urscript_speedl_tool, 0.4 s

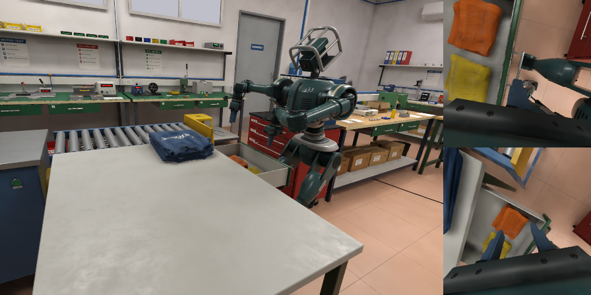R 91 348 1549, -13 99 -10, 33 14 93, 55. L 322 451 1424, -13 98 14, 86 4 50, 0. Base. Camera 1274, 2 33 94, 100 -6 0

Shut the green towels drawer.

speedl(in_tool([0.020, 0.004, -0.057, 0.04, 0.04, -0.62]), a=5) # right
rq_move(127) # right
speedl(in_tool([-0.022, 0.013, 0.108, 0.00, 0.00, 0.00]), a=5) # left
rq_move(254) # left
set_base([0.000, 0.000, 0.000])
